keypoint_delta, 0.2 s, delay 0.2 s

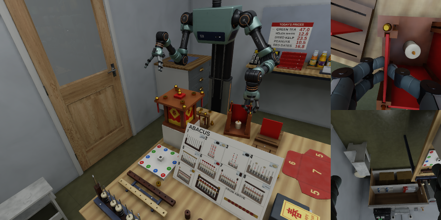R -127 417 1312, -36 83 -43, 77 0 -64, 126, tips 0 -75 146, 12 74 147, -12 74 147. L 481 638 973, 8 100 -2, -92 8 39, 0, tips 0 8 144, 12 -7 146, -12 -7 146. Base. Camera 795, -4 52 86, 100 8 0

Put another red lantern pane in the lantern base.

R500500500500500500500500500i500500500m500500500 L500500500497501501505500498t500504500i500496500m500496500 B500500500
